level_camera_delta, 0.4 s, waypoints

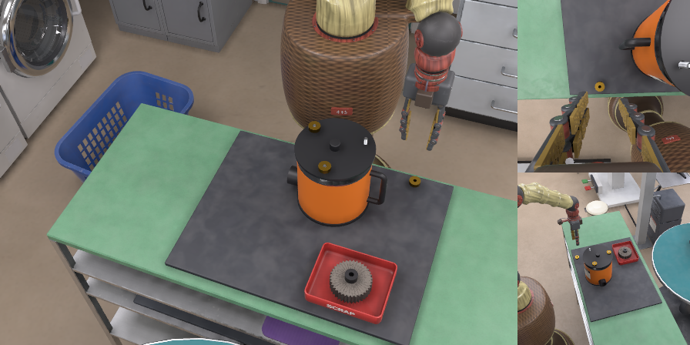R 281 1063 949, -1 100 0, -93 -1 37, 46. Base. Camera 2124, -5 78 63, 100 7 0

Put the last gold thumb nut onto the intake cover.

R514605505500411499500 B500500500
